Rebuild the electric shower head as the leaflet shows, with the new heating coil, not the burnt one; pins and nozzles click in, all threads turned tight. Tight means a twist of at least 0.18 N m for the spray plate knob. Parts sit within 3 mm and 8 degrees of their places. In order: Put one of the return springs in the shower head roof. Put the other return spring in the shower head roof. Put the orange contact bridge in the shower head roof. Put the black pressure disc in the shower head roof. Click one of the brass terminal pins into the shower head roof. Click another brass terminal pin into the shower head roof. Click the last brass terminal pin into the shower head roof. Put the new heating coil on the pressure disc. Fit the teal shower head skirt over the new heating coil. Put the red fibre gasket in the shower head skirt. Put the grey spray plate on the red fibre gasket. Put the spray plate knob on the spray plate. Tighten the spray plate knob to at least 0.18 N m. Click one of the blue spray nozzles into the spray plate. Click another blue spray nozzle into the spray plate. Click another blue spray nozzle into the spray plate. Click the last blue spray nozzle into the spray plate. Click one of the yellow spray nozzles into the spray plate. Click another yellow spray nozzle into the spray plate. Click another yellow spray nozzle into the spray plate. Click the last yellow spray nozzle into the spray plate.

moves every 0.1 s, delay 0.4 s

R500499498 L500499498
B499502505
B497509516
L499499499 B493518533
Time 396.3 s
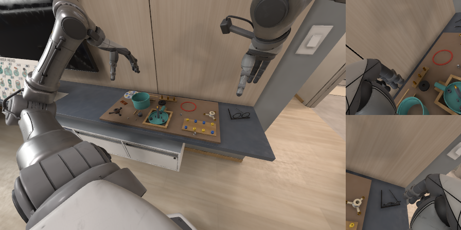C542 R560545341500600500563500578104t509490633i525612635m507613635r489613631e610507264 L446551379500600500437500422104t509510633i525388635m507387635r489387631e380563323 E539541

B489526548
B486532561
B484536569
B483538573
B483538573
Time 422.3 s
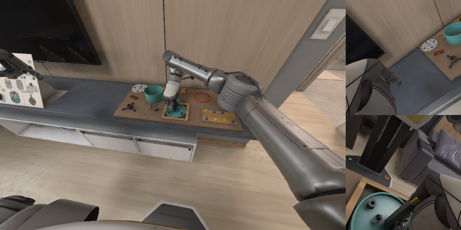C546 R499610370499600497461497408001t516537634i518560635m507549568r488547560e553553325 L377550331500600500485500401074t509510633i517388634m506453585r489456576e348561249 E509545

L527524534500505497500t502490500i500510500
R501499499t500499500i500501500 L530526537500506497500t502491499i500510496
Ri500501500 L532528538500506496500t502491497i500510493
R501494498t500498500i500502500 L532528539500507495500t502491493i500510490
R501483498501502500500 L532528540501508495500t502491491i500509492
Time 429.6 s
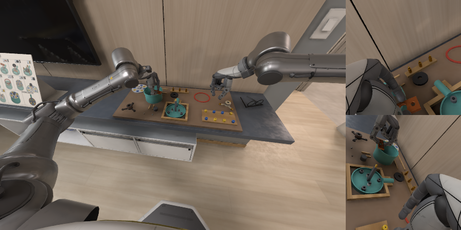C546 R551578358500600500438500578007t516534634i517567635m506547580r489544571e635520282 L483589380526596495478501402008t517466623i518432624m507452570r489454563e391579321 E509545

L525503486
L514505492500499500500
hold
Lt500496499i500504499
Li500503499m500500501r500501501
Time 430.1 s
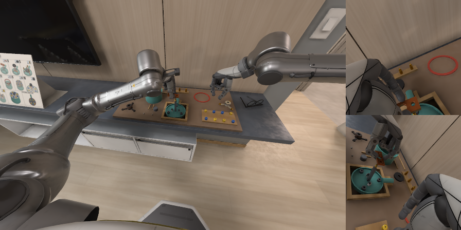C546 R551578358500600500438500578007t516534634i517567635m506547580r489544571e635520282 L503588370526596498488501401008t517466623i518432624m507452570r489454563e409580330 E509545

Lm500500502r501501502
hold
Lm500501502
hold
L499499499
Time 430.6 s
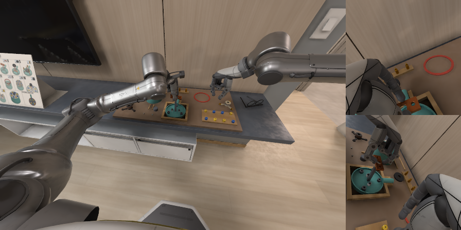C546 R551578358500600500438500578007t516534634i517567635m506547580r489544571e635520282 L505589369526596498488501401008t517466623i518432624m507452572r489455564e410581330 E509545

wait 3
L498503499503500497500
L497507499506501494500
L497511498505501495500
L499513499
L500517499
L500520499e496510494
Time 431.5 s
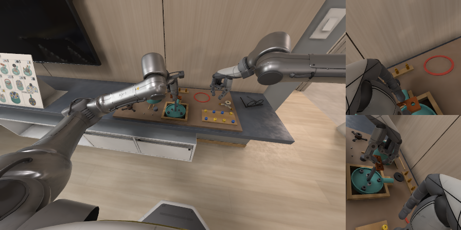C546 R551578358500600500438500578007t516534634i517567635m506547580r489544571e635520282 L505589369527596499488503401007t517466623i518432624m507453573r490455564e409582329 E509545

L499524499
L499526500
L500525499
L500520499
L500513499
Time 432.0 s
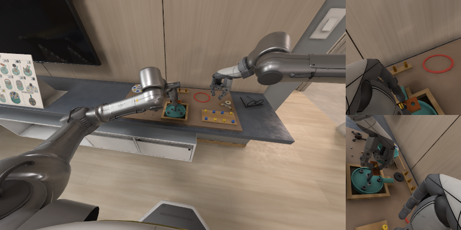C546 R551578358500600500438500578007t516534634i517567635m506547580r489544571e635520282 L504598369532595503488507401007t517466623i518432624m507453573r490455564e405590324 E509545

L499507499
L499503499
L500503499
L500501499
hold
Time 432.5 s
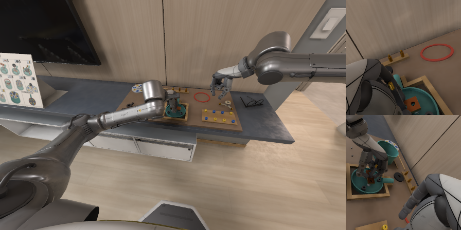C546 R551578358500600500438500578007t516534634i517567635m506547580r489544571e635520282 L504608370532595503488507401007t517466623i518432624m507453573r490455564e405595321 E509545

hold
hold
hold
hold
Lt500497499
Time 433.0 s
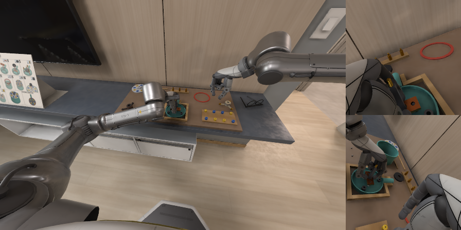C546 R551578358500600500438500578007t516534634i517567635m506547580r489544571e635520282 L504610370532595503488507401007t517465623i518432624m507453573r490455564e405596320 E509545

Lt500499500i500501500
Lt500501500i500499500
hold
hold
L499498499t500502500i500498500
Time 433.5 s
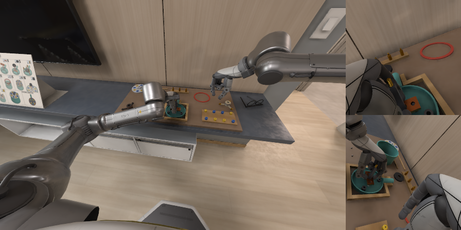C546 R551578358500600500438500578007t516534634i517567635m506547580r489544571e635520282 L504610370532595503488507401007t517465623i518432624m507453573r490455564e405596320 E509545

L498489499t500503500i500497500
L497477500t499506500i499494500m500500502r500500501
L495463501t499509500i499492500m500500504r500501504
L493456502500499500500t499510500i499491500m500500505r500501505e500472514
L492455511500495500500t498511501i499490501m500500504r500501505e504469516
L494460523499489500500t498510504i499491504m500500503
L496475535499479500500
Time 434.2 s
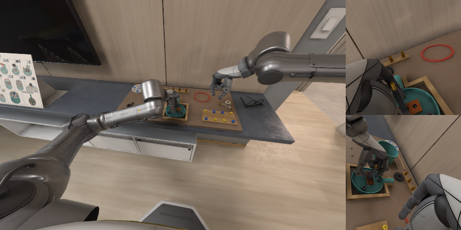C546 R551578358500600500438500578007t516534634i517567635m506547580r489544571e635520282 L504604370532595503488507401015t516471623i517426624m507453574r490455565e405592323 E509545

L499491543499470501500
L500504544498464501500
L501510542498463500500
L501515539499462500500e547498511
L502518537500463500500e548497509
